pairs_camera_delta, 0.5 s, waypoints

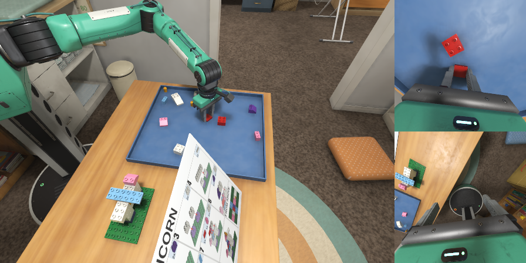R -496 95 328, 3 64 77, -87 39 -29, 110. L 42 -63 832, 3 63 77, -73 54 -41, 31. Base. Camera 1398, -3 -64 -77

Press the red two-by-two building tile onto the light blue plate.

R: position x=+0 y=+0 z=+0 | L: position x=-2 y=-15 z=-20 rotation rx=+0.0 ry=+0.4 rz=+0.3 grip=-31 | base forward=+0 left=+0 turn_left=+0.0
